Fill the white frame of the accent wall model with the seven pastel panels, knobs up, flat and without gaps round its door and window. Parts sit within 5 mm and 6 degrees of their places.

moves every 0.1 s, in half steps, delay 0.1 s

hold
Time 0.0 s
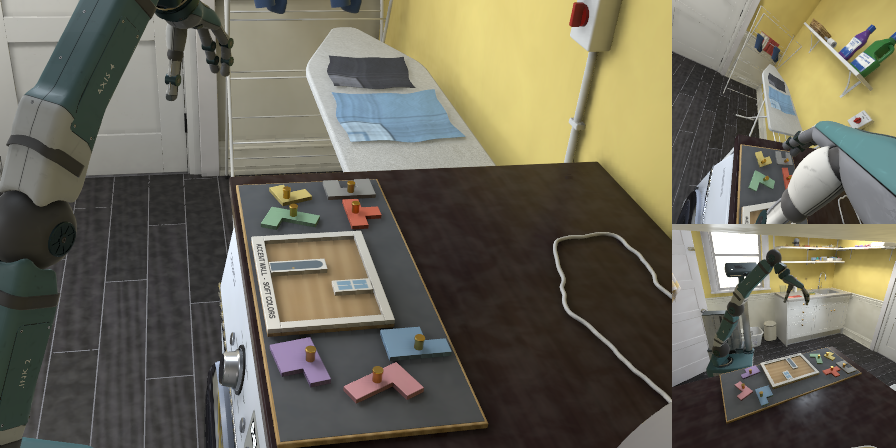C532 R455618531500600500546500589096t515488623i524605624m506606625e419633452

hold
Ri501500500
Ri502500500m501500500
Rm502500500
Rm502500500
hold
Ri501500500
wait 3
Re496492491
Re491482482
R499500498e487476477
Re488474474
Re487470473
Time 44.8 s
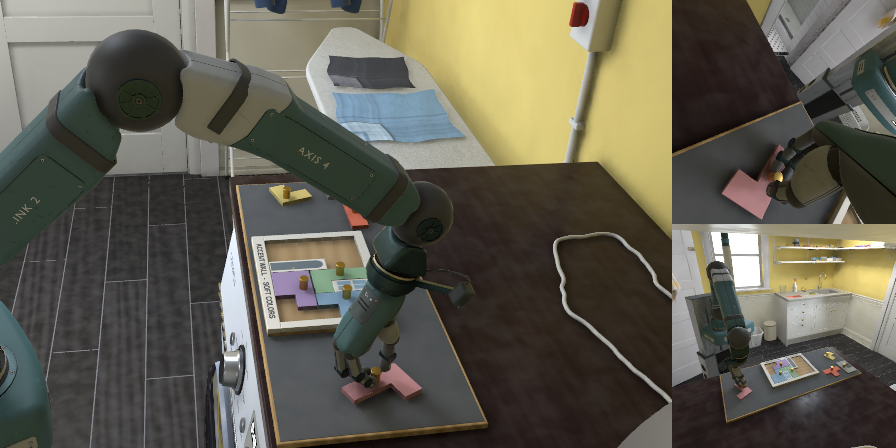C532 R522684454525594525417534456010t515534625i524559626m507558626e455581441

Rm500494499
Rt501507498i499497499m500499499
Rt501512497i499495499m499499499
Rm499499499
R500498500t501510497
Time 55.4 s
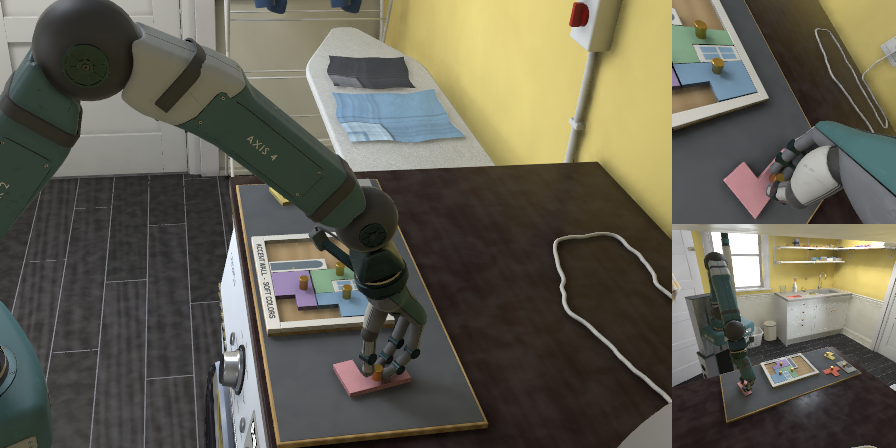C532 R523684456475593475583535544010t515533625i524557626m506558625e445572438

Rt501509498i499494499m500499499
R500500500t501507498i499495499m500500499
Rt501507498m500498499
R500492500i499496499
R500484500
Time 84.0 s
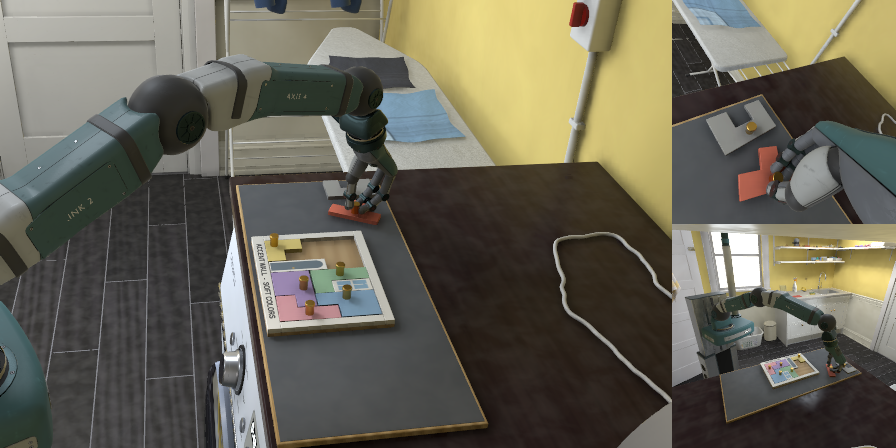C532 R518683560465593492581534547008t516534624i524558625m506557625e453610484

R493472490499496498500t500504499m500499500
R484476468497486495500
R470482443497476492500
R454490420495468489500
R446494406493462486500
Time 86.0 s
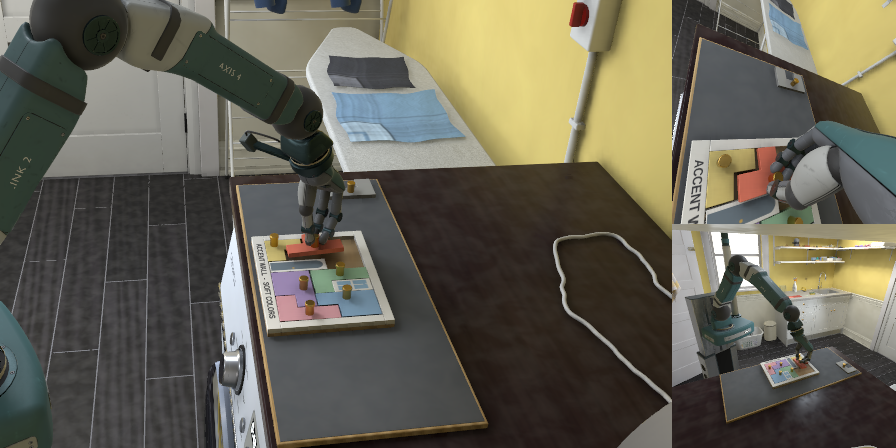C532 R501679525491596474558526577008t515535624i524558625m506557625e436575463

R498506501
R499506503
R499506503
R501506502
R500508500
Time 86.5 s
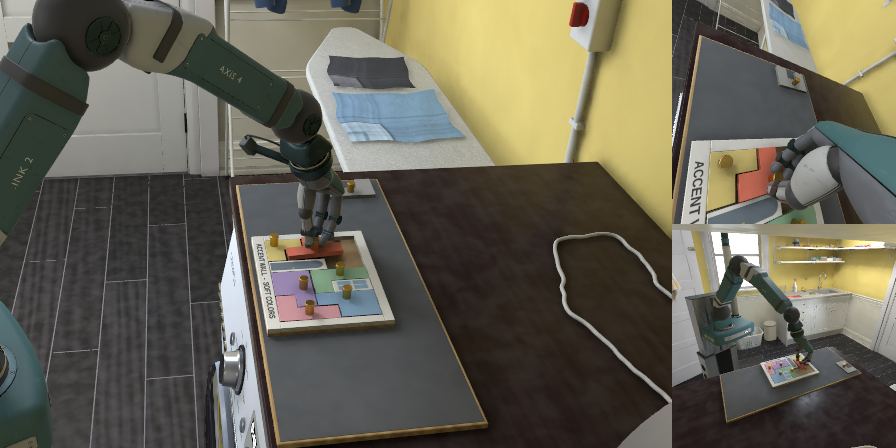C532 R501680526491596474558526577008t515535624i524558625m506557625e436576464

R499510496
R499510496
R499506496
hold
Rt501503499i499498499
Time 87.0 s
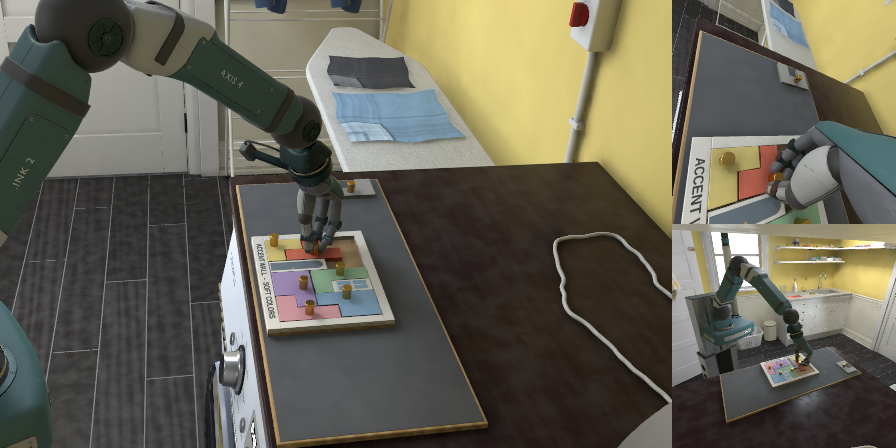C532 R501682525491596474558526577008t515535624i524557625m506557625e437576464

Rt500501500i500499500m500499500
R500500500t500499500i500501500m500501500
Rt500497500i500503500m500504500
Rt500495500i500505500m500506500
Rt500495500i500506500m500506500
Rt500498500i500504500
R500498500
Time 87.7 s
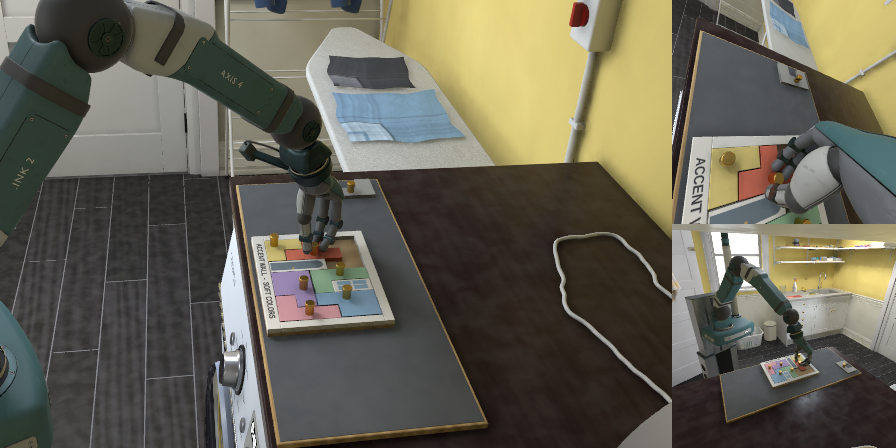C532 R500682525491596474558526577018t515530624i524563625m506562625e437576464

R500488500
R500474500
R504460499500502500500
R511450502501508502500
R526446507503518505500
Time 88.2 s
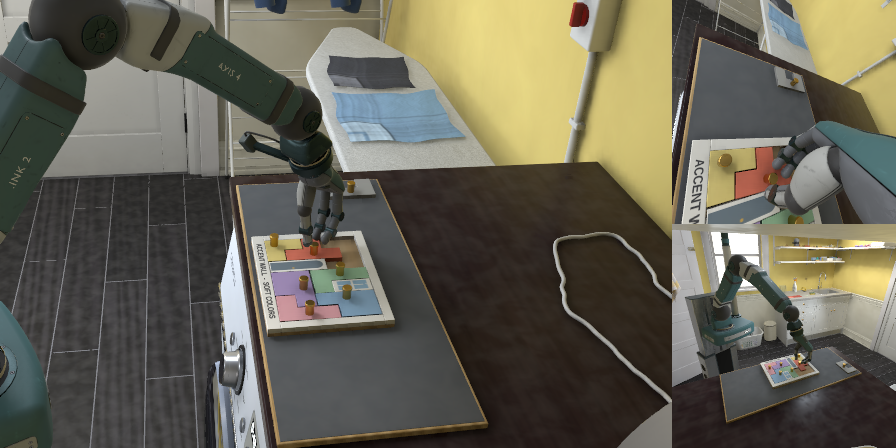C532 R501677525491596474559526577020t515529624i524564625m506564625e435574462

R542450509504526509500
R553462511505532511500
R554470510505534511500
R544478509505528508500
R532484505503520505500
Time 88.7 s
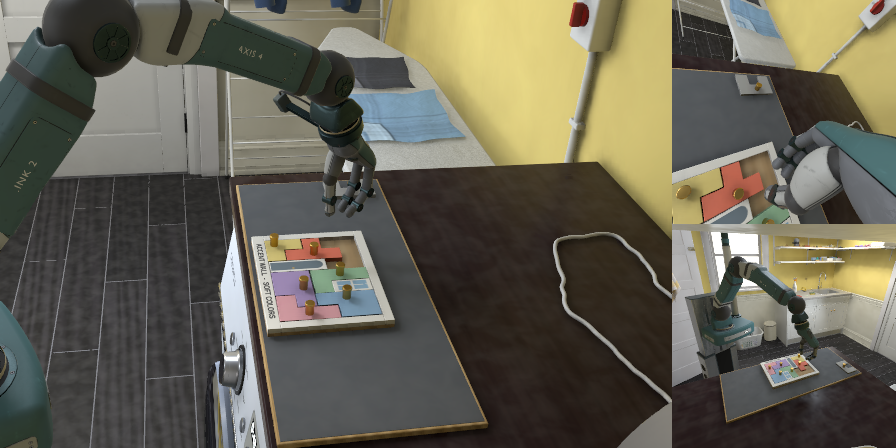C532 R511666528478596482573529562020t515529624i524564625m506564625e440577463

R518492502502512503500
hold
hold
hold
B501500502
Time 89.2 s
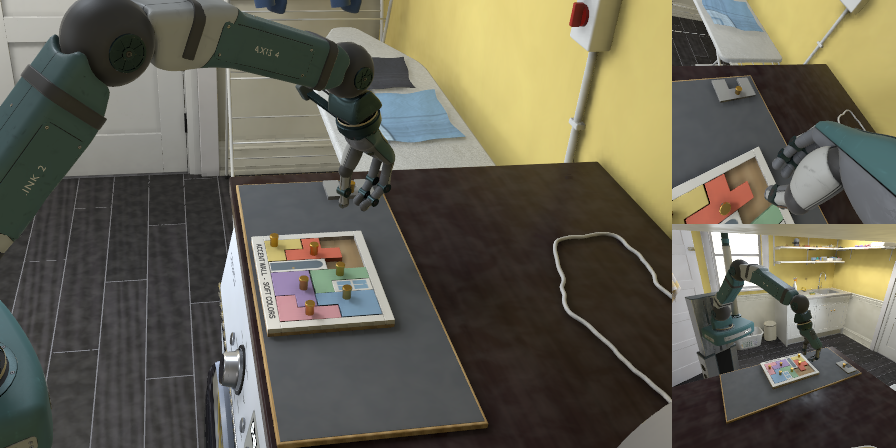C532 R515664529474595486578530554020t515529624i524564625m506564625e442580464

B505500511
B513500528
R499500503 B521501545
R501502504 B526501556
R501502504 B526501557
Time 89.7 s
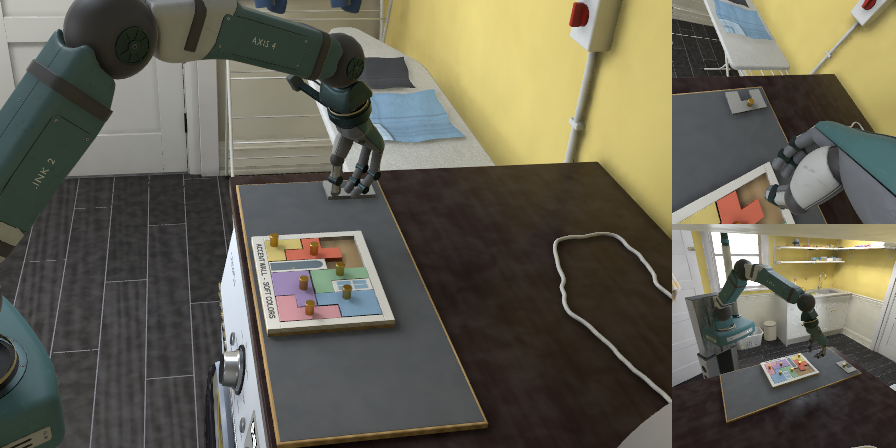C532 R509663545475595483573530562020t515529624i524564625m506564625e443579475

B523501550
B516501537
B508500517
R499498496
R501498494
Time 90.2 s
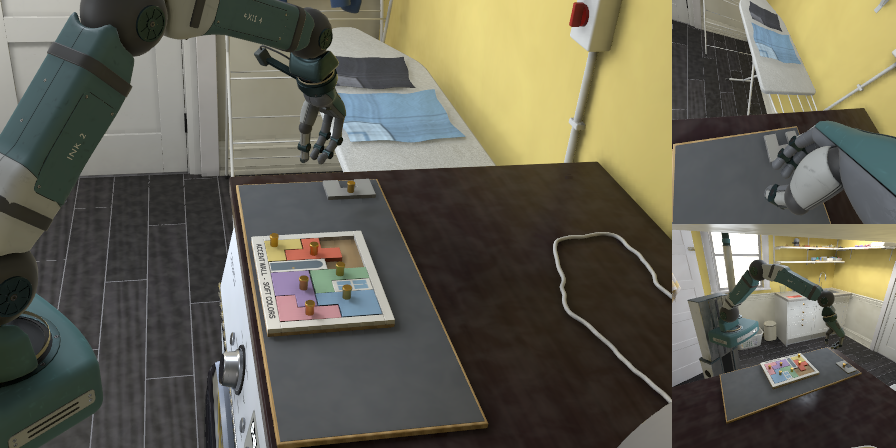C532 R498664566478595480564530571020t515529624i524564625m506564625e442580486

hold
hold
hold
hold
R523504516501510502500
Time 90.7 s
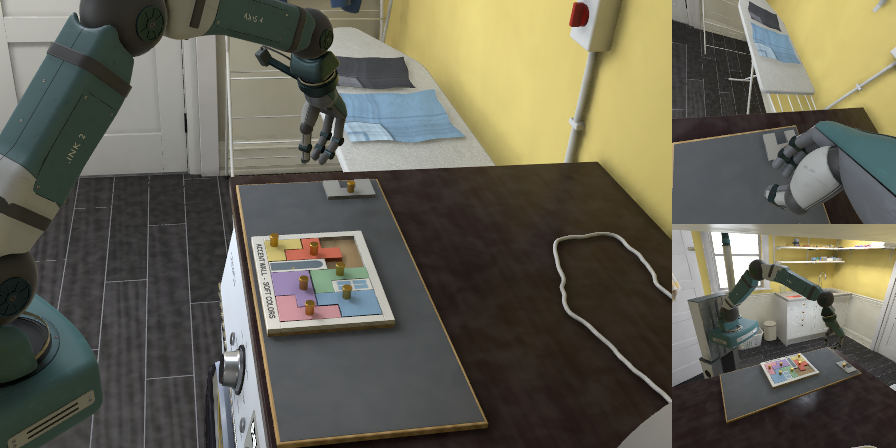C532 R498664565478595480564530571020t515529624i524564625m506564625e442580486

R550510536502520506500
R574518554501528509500
R582526559502532511500
R563534545503526508500
R539538527502518503500
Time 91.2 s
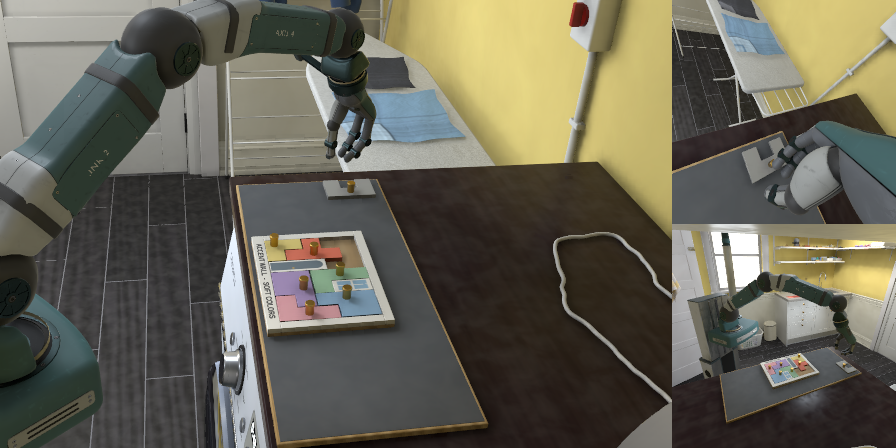C532 R512667575469594486574534558020t515529624i524564625m506564625e453596495

R518536512503508501500
R507536503
R503530501
R502522499
R500512500
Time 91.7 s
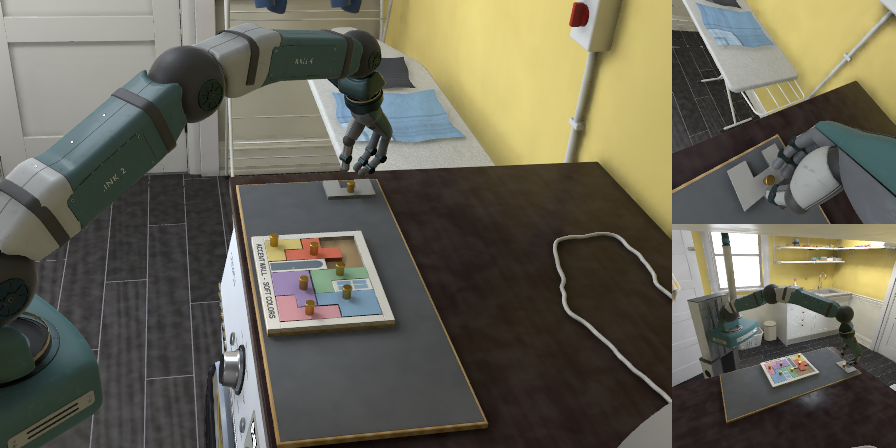C532 R517676579466593490578534552020t515530624i524565625m506564625e457607499

hold
hold
hold
R500506500
R500514500
R499520498
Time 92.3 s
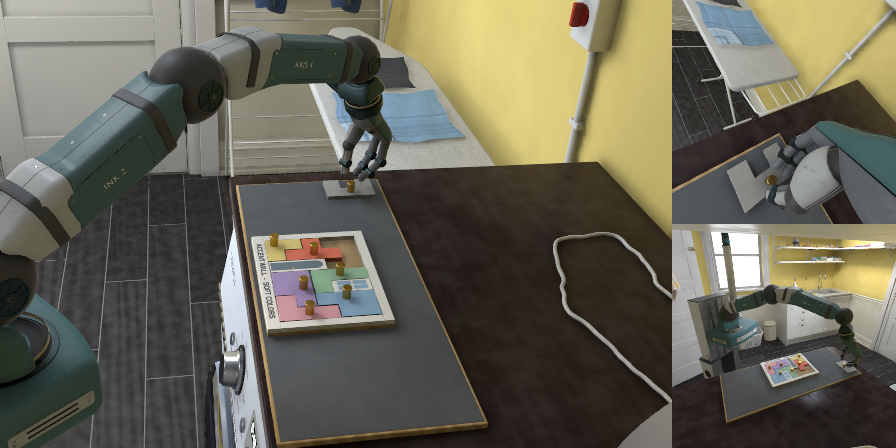C532 R517678579466594490578534552020t515530624i524565625m506564625e457607500

R499522498t500506500i500495500m500495500
R502520499
R502516499t500505500i500495500m500495500
R500508500i500495500m500495500
Rt500499500i500495500m500497500
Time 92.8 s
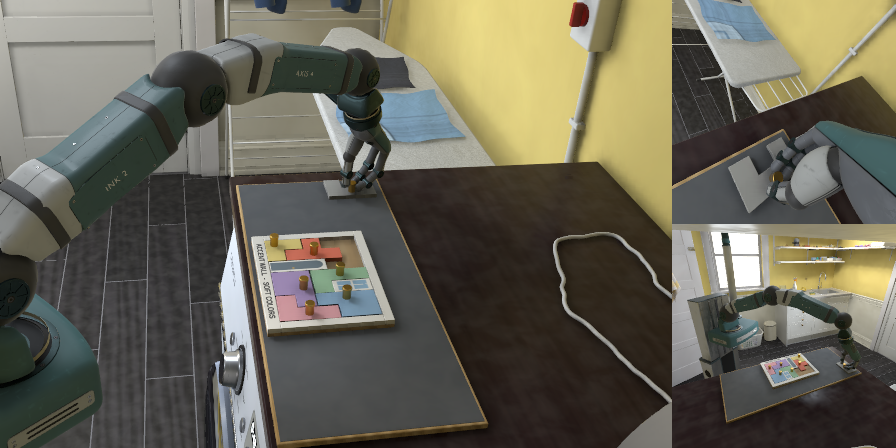C532 R517684579466593490578534552010t515534625i524560625m506559625e458608500

R500500500t500504499i499499499m500499499
Rt501509497i499499498m500499498
Rt501510497i499499499
Rm500497499
Rt500506498i499497499
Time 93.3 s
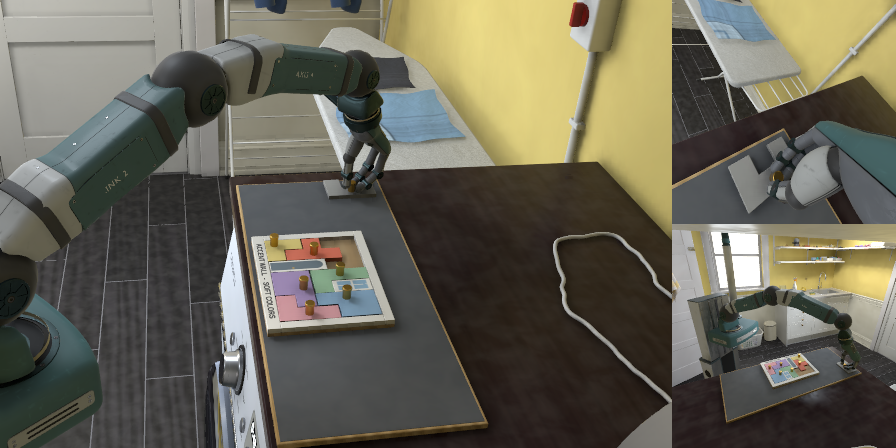C532 R517684579466594490578534552008t515535624i524559625m506559625e458608500

R500492500
R499484498499494498500m500497499
R495476489495480496500t501505499
R492474481492464491500
R490480471487446487500
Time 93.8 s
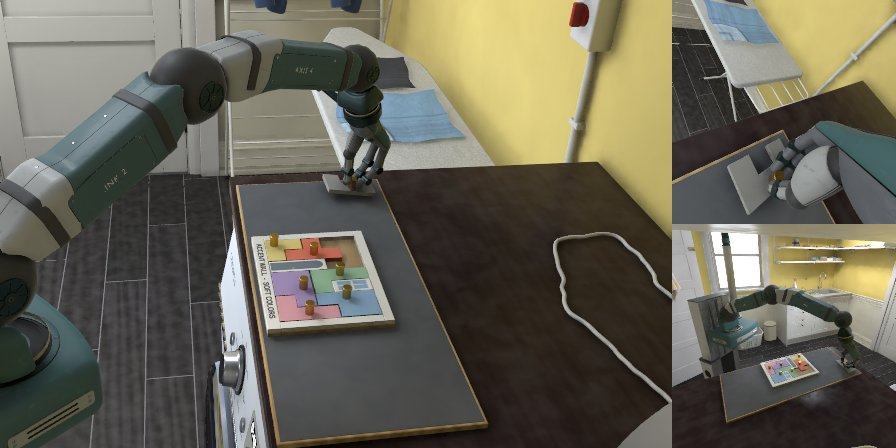C532 R517681578468594486575534557007t515536624i524559625m506558625e457606499

R487488463485430484500
R484496458483422482500
R482500454483418482500t500504499
R483500456483422482500
R485500459485430484500
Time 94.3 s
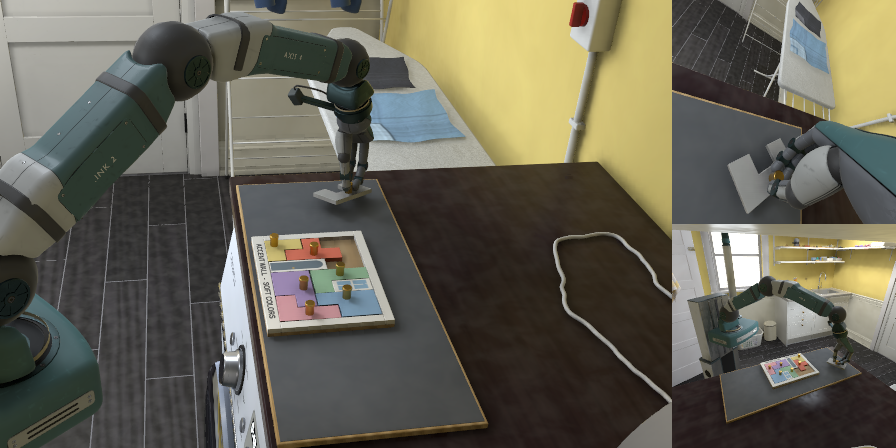C532 R514678567500593463533535588007t515536624i524559625m506558625e453596495

R488500467488444489500
R492502477490460492500
R497510488495480496500
R503520493
R505520497
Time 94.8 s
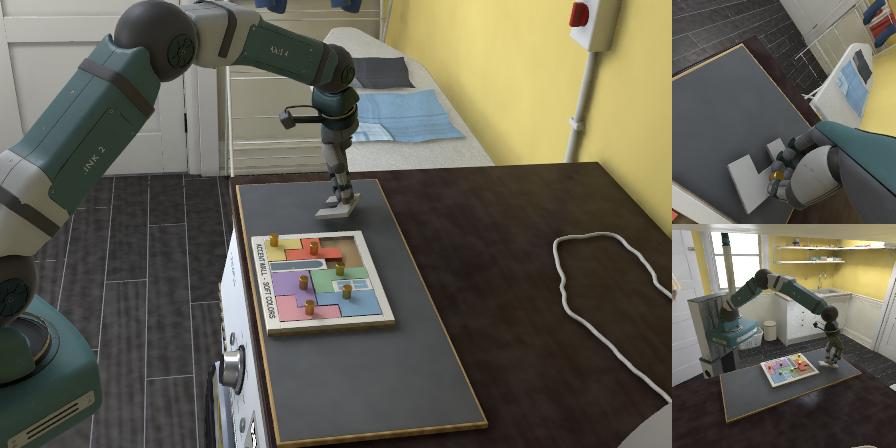C532 R513679560527588460497542591007t515536624i524559625m506558625e450589491

R505516497
R504514495
R504516495t501504499i500498500m500499500
Rt500502500i500499500m500500499
R503502498t500499500i500501500m500501500
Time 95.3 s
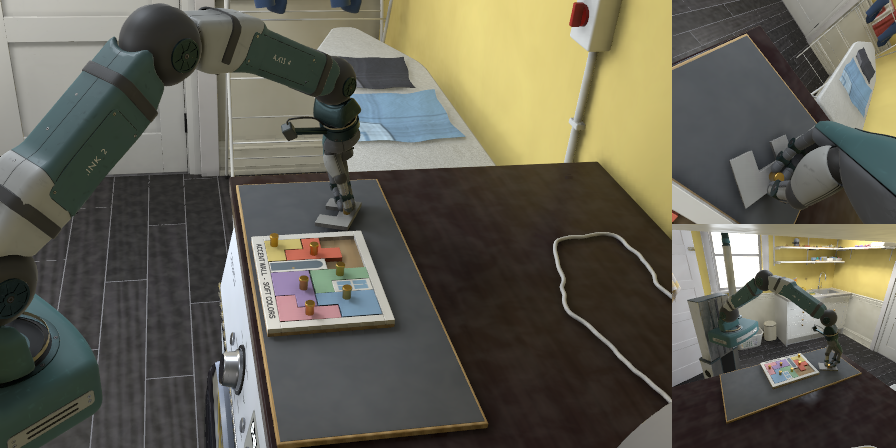C532 R514684559526588460497543590008t514535624i524558625m506557625e451591492

Rt500498500i500504500m500503500
R502500499t500496499i500506500m500505500
hold
hold
R500492500500502500500i500504501
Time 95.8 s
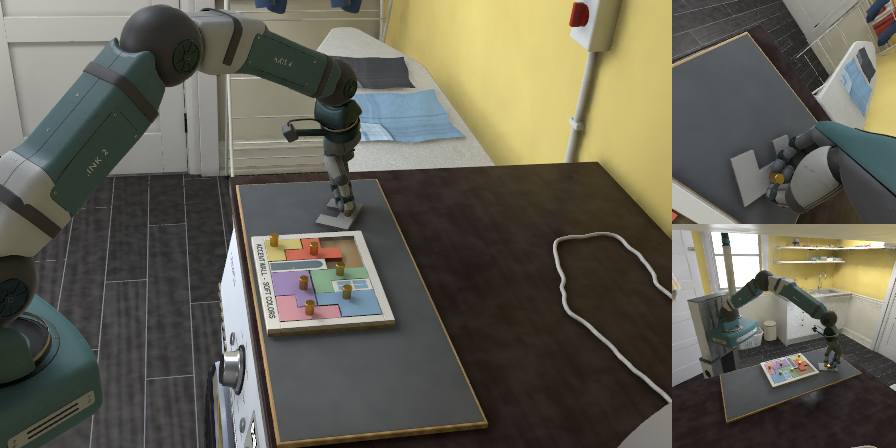C532 R514684558526588460497543590016t514531624i524561624m506562625e451591492

R503482501501508502500i500505501
R504474499506528506500i500501500m500501500
R507472500509550511500t501500500i500499500
R510480501513572516500
R511492498517584518500
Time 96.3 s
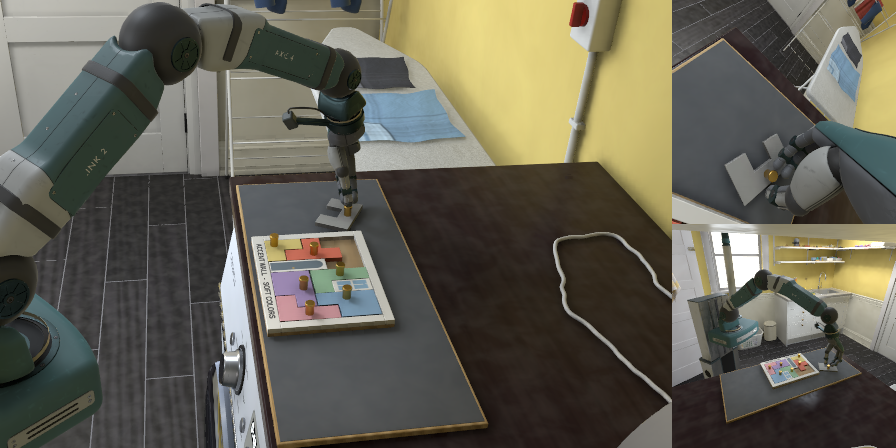C532 R514679558514590459513539591019t514530624i524565625m506563625e451590491

R511498498518588517500
R509498496518586517500
R507498496514570515500
R505500497509550511500
R503500498506526506500
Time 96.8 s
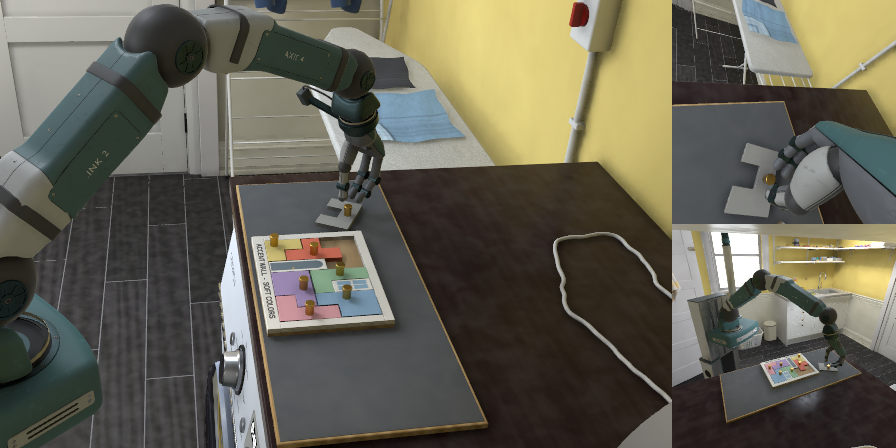C532 R515678559474594478568534565019t515530624i524564625m506564625e453590489

hold
R499500498500500500500
hold
R500500500
hold
R500502500501506502500
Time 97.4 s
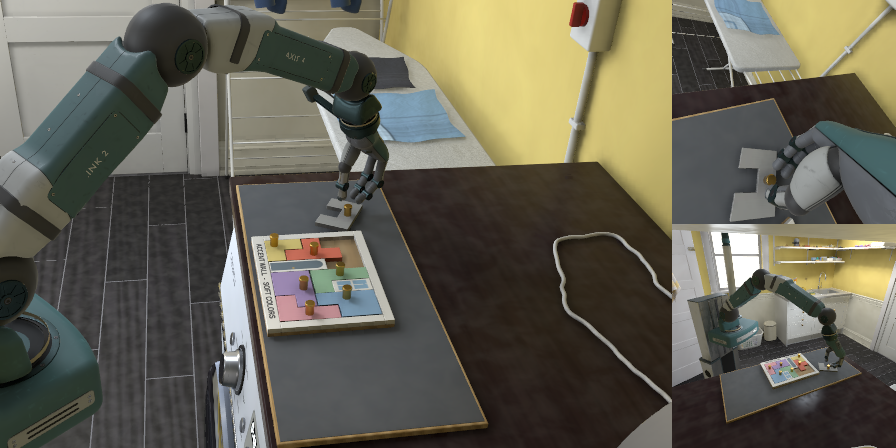C532 R515678559470594483575534557019t515530624i524564625m506564625e453589488

R501508497504516502500
R501516497505522504500
R501522497505520504500
R501524497504514502500t500504501i500497501m500496501
R499520498
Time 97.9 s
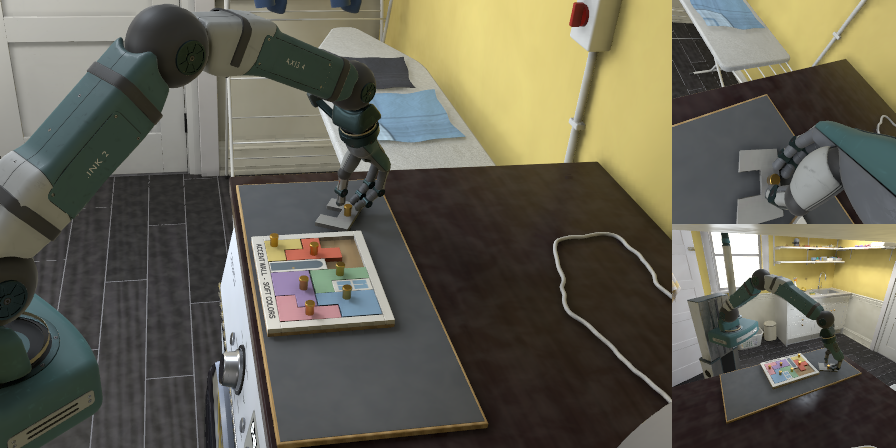C532 R515682558465593491581535547019t515530624i524564625m506564625e454590488

R500512500t500504500i500495500m500495500
R500504500t500506500i500493500m500494500
Rt500506500i500494500m500494500
Rt500502499i500497499m500499499
Rt500506498m500498498
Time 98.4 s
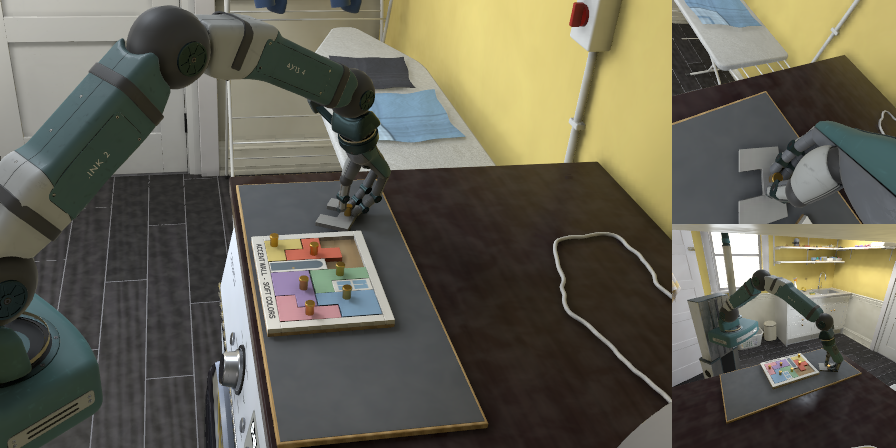C532 R515684558465593492582534546009t515533626i524557626m506558627e454590488

Rt501510496i499497498m500496497
Rt501509497
R500496500
R500488500t501507498
R499478498t501506498
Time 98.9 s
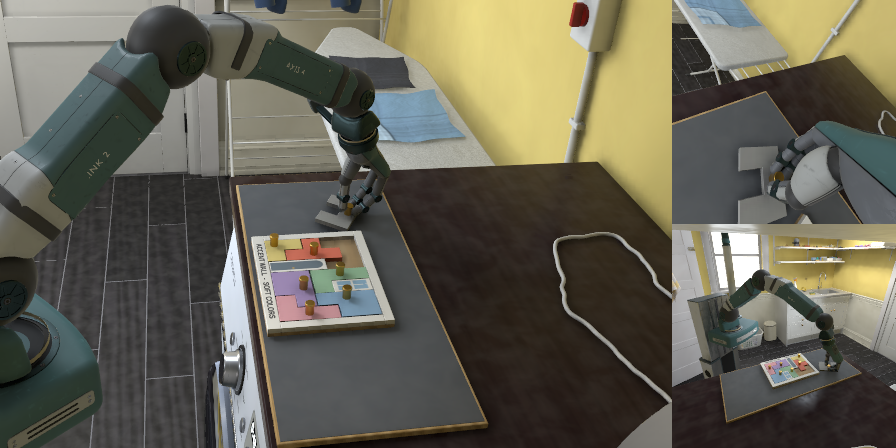C532 R515683558465593492582534546007t515535624i524558625m507557625e454590488

R500470493499496498500m500497499
R499470472497484495500
R498478442495470489500
R496486414492456484500
R496492395488448479500t501505499m499498499
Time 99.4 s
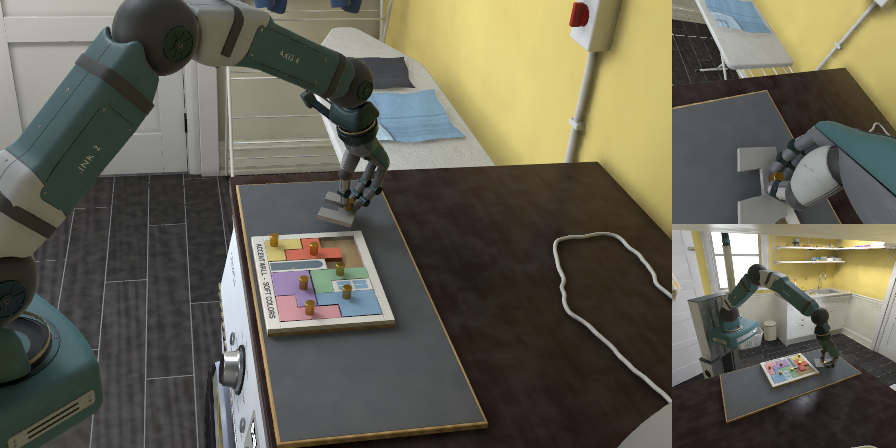C532 R515677550473595485576531558007t515535624i524558625m507557625e451584483

R494498401487450480500
R498500420487458484500
R499500448491474489500t501507498i499496499m500497499
R501500476497488495500t501506498m500498499
Rt500505499
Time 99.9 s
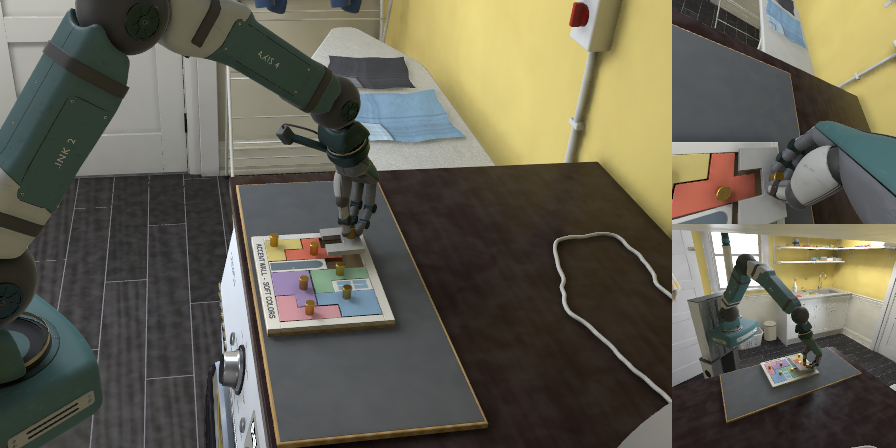C532 R515677529495595471555527579007t515536624i524558626m506557625e445574472

R503500501498500501500
R501500502
hold
hold
R500500500
R503502501499502503500
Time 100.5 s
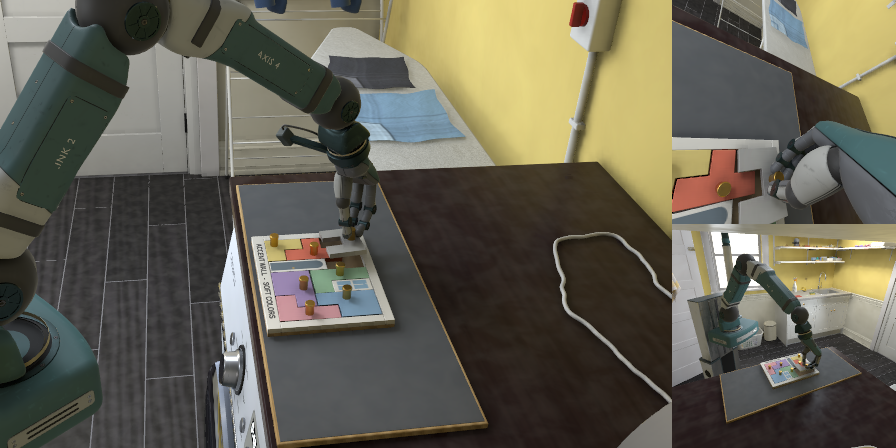C532 R515677529495595470555528579007t515535624i524558626m506557625e445574472

R503504501
R500504500
R497504499
R497506499
R498508501
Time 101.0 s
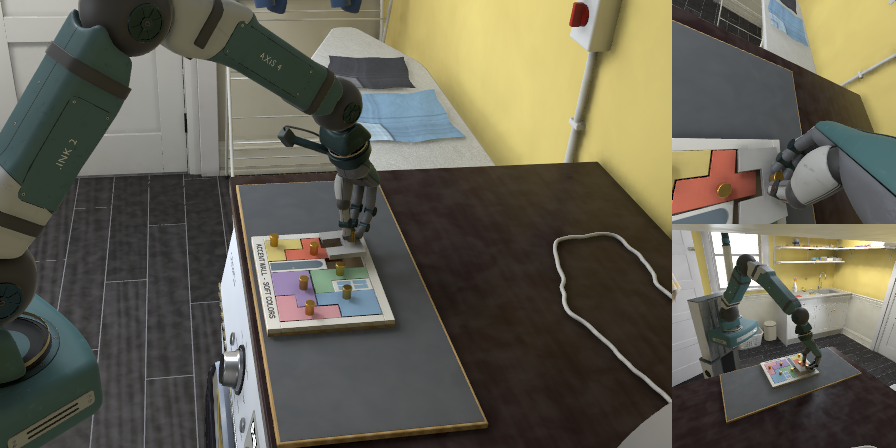C532 R515678529494595470555529578007t515535624i524558626m506557625e446574472

R498508501
R500506500
R502506499
R501508497
R501510497
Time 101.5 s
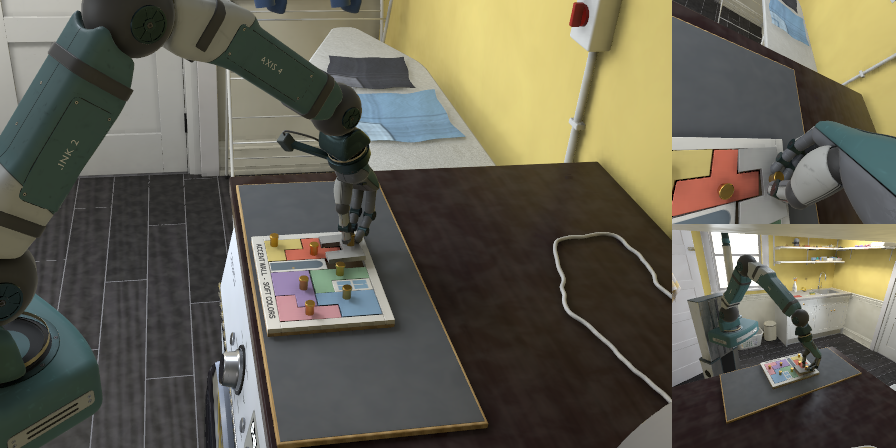C532 R515680529494595470555529578007t515535624i524558626m506557625e447575473

R501510497
R501508497
R502508496
R502506496
hold
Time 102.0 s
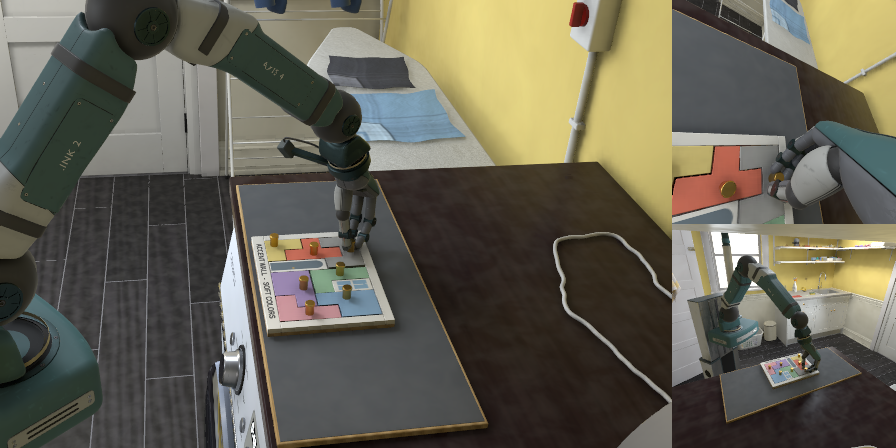C532 R515682528494595469555529578007t514535624i524557626m506557625e448575473

Rt501503499i500498499m500499500
R500498500t500501500i500501500m500500501
Rt500498500i500502500m500502500
Rt500496500i500504500m500504499
Rt500494500i500506500m500507499
Rt501496500
hold
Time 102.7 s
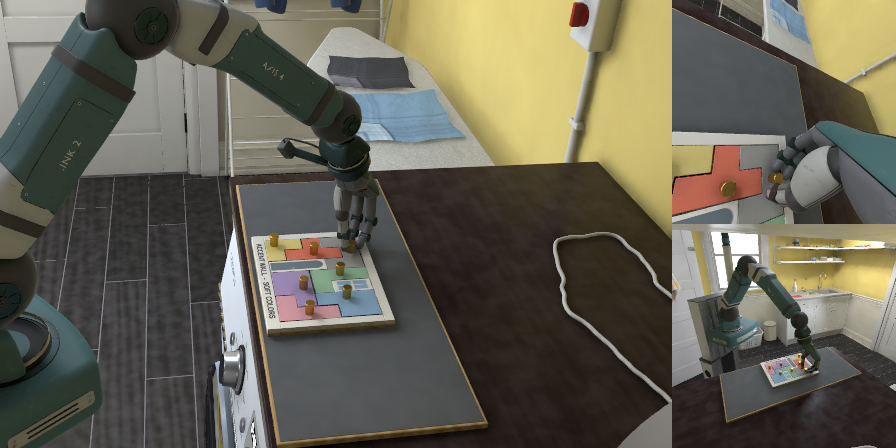C532 R515682528494595469555529578018t514530625i524563625m506563625e448575473

R500492500
R500480500
R502458496496494501500
R503434486488482503500i500499500
R503422476481470508500t500489500i500511500m500511501
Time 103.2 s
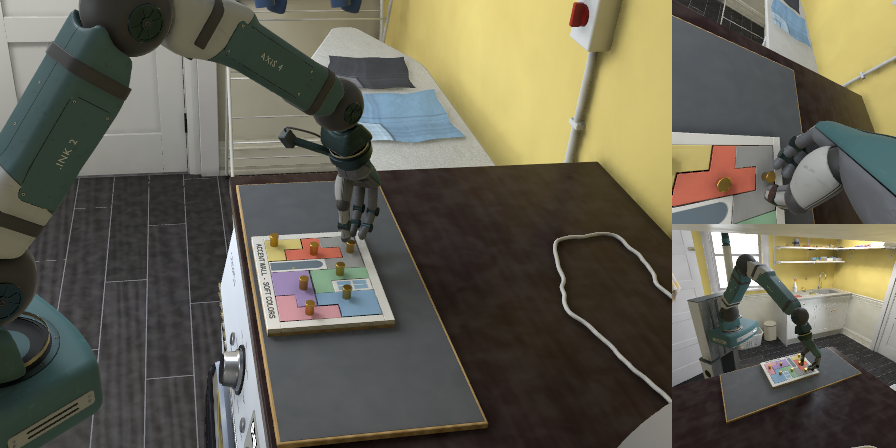C532 R515676527494594467553531579021t515529625i524565626m506565625e446574472

R505422468474458512500t500488500
R507434467473454513500
R506452470479460512500
R505472478487472509500
R502488489
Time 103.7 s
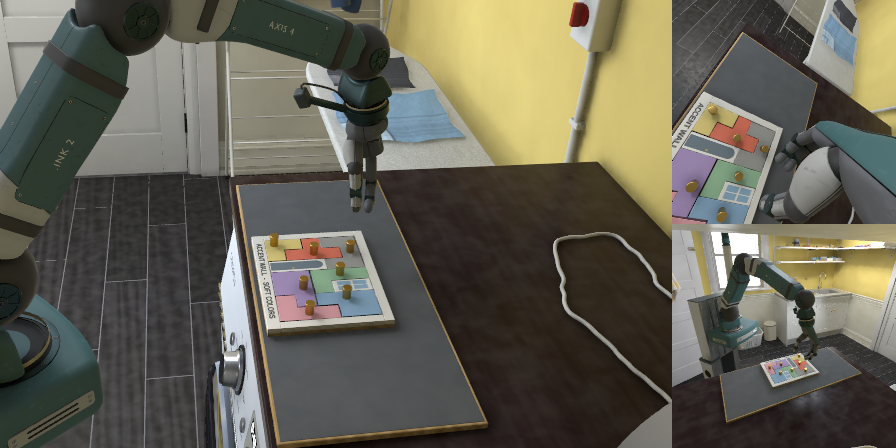C532 R517658519502586449519550584043t515518625i524576626m506575626e446573470

hold
R500500500498500501500
hold
hold
hold
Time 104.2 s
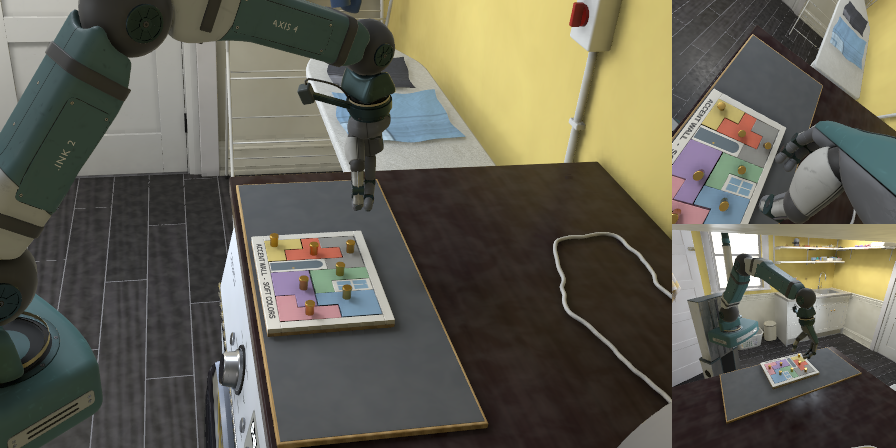C532 R517658518502585447516552584043t515517625i524576626m506576626e447574470

hold
hold
hold
hold
hold
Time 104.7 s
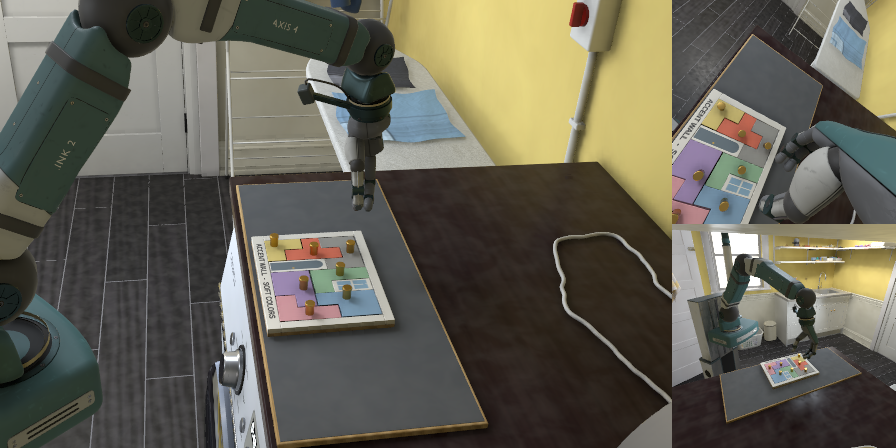C532 R517658518502585447516552584043t515517625i524576626m506576626e447574470

hold
hold
hold
hold
hold
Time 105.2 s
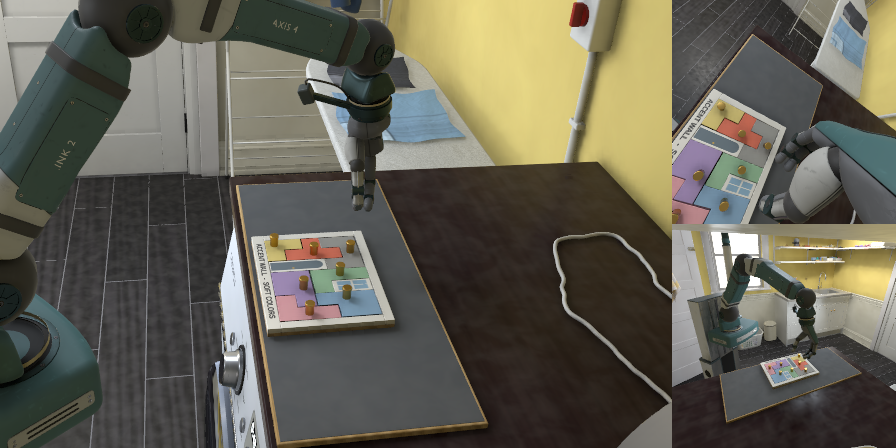C532 R517658518502585447516552584043t515517625i524576626m506576626e447574470

done
